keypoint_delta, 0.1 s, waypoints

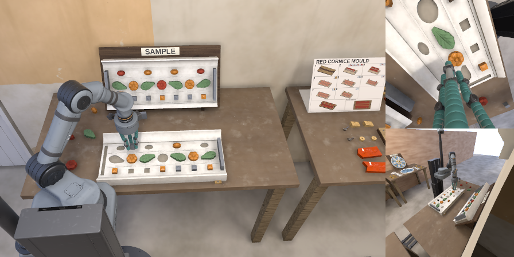R -269 1202 907, 0 100 1, 27 1 -96, 27. Base. Camera 1314, 1 76 64, 100 -2 0

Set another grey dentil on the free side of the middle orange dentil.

R548502440505501489496500507 B500501500
